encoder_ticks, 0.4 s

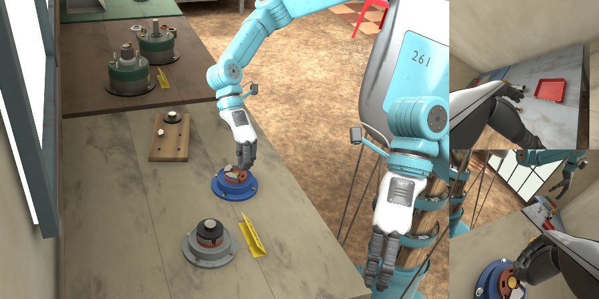R joints 26 62 -48 96 98 -50 -67, 376 -282 85, 1 4 -100, 25 97 5, 12, tips 15 33 125, 21 60 126, 5 59 125. L joints 27 3 -27 113 -21 -114 50, 464 166 221, 0 0 -100, -81 -59 0, 96, tips 15 12 123, 21 -106 124, 4 -106 125. Torso joints 416. Base. Camera 958 412 760, -49 -65 -58, -81 58 3
2342,2750,1497,3142,3164,1481,1288,12,15,33,125,21,60,126,5,59,125,2355,2080,1738,3337,1805,752,2620,96,15,12,123,21,-106,124,4,-106,125,416,0,0,2048

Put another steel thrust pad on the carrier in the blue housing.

2487,2618,1452,2958,3189,1139,924,0,15,39,123,21,55,125,5,57,124,2355,2080,1738,3338,1805,752,2619,96,15,12,123,21,-106,124,4,-106,125,416,0,0,2048
